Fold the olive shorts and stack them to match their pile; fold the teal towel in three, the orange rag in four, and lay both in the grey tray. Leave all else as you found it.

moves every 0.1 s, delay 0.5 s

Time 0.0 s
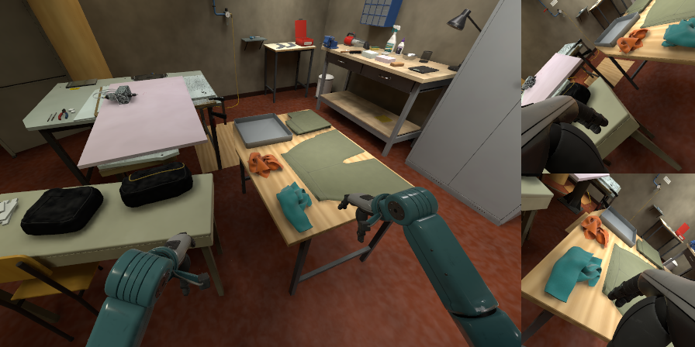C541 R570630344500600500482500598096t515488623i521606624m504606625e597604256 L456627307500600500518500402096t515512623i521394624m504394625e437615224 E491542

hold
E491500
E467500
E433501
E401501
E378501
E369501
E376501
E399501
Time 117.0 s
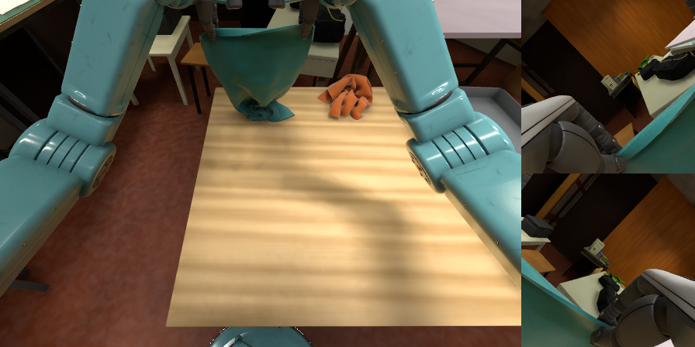C555 R523542372500591542499458591000t516537625i521550626m503550627e570555299 L475542372500590543501543410000t516464625i522451625m506451625e433557296 E500555

R500479500e495478492 L500479500e505478492
R501480500e495479492 L500480500e504478492
R501480500e495478492 L500480501e504478492
R500480501e495477492 L499480501e504477493
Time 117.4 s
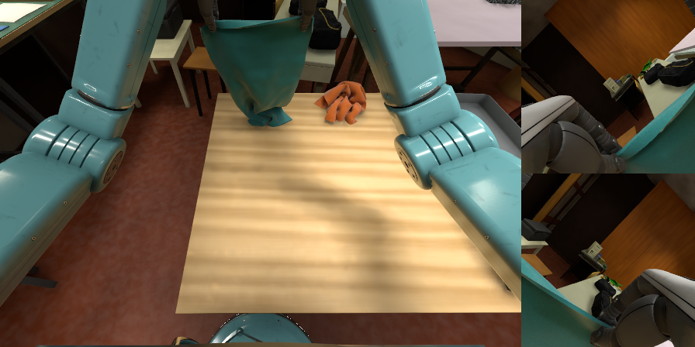C555 R523540377500590543499457590000t516537625i521550626m503550627e566554301 L475540377500590543501543410000t516464625i522451625m506451625e436556298 E500555

R500479501e495477493 L499479500e504477493
R500480500e495478493 L499480500e504477493
R501480500e495478493 L500480501e504477493
R501479501e495477493 L500480501e505477493
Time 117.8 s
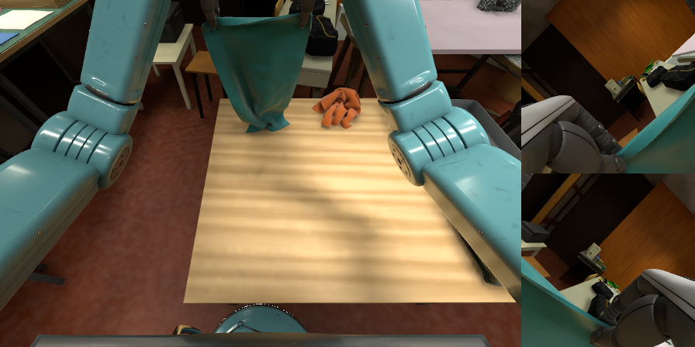C555 R523540382500590543499457590000t516537625i521550626m503550627e564554302 L475540381500590543501543410000t516464625i522451625m506451625e438555300 E500555

R501480501e495477493 L500481501e505478493
R500481501e495478493 L499481501e505478493
R500482501e494478493 L499481501e505477494
R500483501e494479493 L500483501e505479493
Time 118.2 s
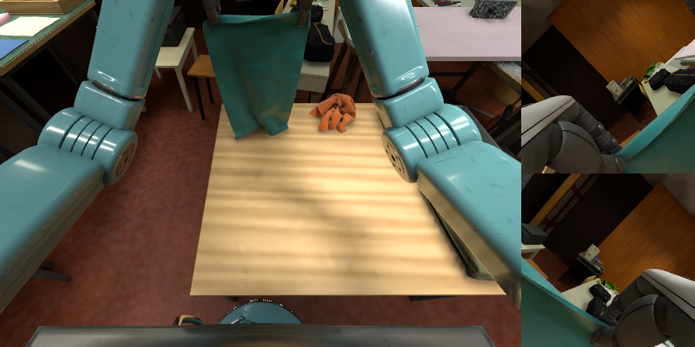C555 R523541386500590543499457590000t516537625i521550626m503550627e562554303 L475541386500590543501543410000t516464625i522451625m506451625e440554301 E500555

R501488501e495483493 L500488501e505483493
R501494501e495491495 Le505492496
R500499501499500500500e496498498 L499500501499500500500
hold
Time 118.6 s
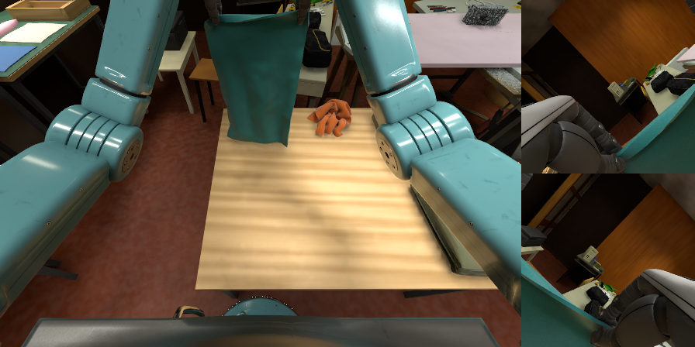C555 R523542390500590543499457590000t516537625i521550626m503550627e559553304 L475541390500590543501543410000t516464625i522451625m506451625e443554302 E500555

hold
hold
hold
hold
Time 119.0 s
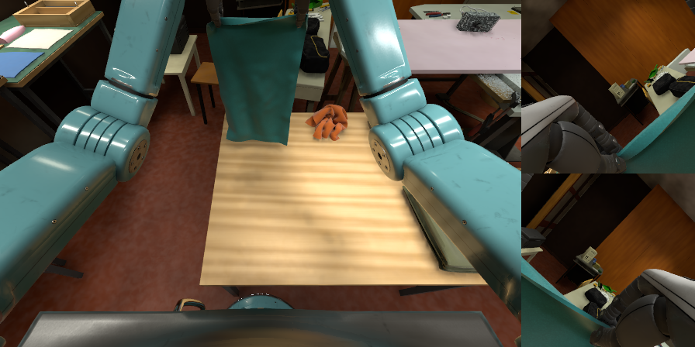C555 R523544393500590543499457590000t516537625i521550626m503550627e557556305 L475545393500591542501542409000t516464625i522451625m506451625e444557303 E500555

hold
hold
hold
R501499500
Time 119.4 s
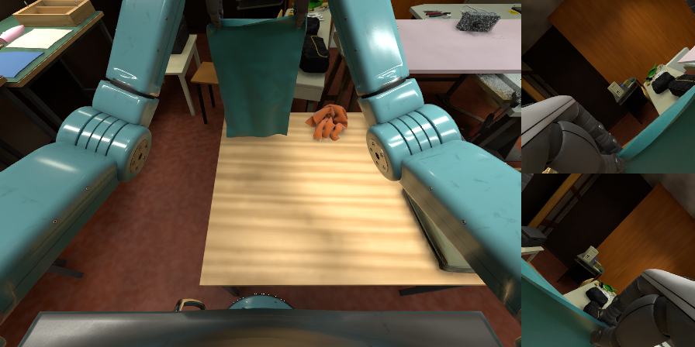C555 R523544393500591542499458591000t516537625i521550626m504550627e557556305 L475544393500591542501542409000t516464625i522451625m506451625e444556303 E500555

hold
hold
hold
hold
